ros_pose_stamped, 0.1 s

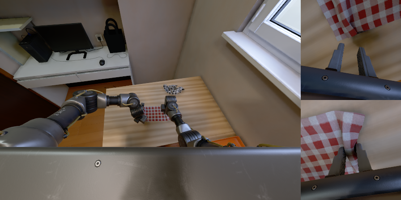R 501 -141 14, 0 2 -100, 4 -100 -2, 22. L 408 78 64, 7 -4 -100, -52 -86 0, 28. Base. Head 0 58. Camera 118 0 844, 53 0 -85, 0 -100 0
right_pose: {position: {x: 0.5008, y: -0.1409, z: 0.0138}, orientation: {x: -1.000, y: -0.020, z: 0.000, w: 0.009}}
right_gripper: {position: 0.0220}
left_pose: {position: {x: 0.4078, y: 0.0780, z: 0.0638}, orientation: {x: 0.962, y: -0.269, z: 0.036, w: 0.008}}
left_gripper: {position: 0.0281}
base: {forward: 0.0000, left: 0.0000, turn_left: 0.000}
head: {pan: 0.000, tilt: 1.014}

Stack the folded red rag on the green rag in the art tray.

right_pose: {position: {x: 0.4998, y: -0.1369, z: 0.0117}, orientation: {x: -1.000, y: -0.019, z: 0.000, w: 0.010}}
right_gripper: {position: 0.0180}
left_pose: {position: {x: 0.4081, y: 0.0780, z: 0.0637}, orientation: {x: 0.963, y: -0.268, z: 0.035, w: 0.008}}
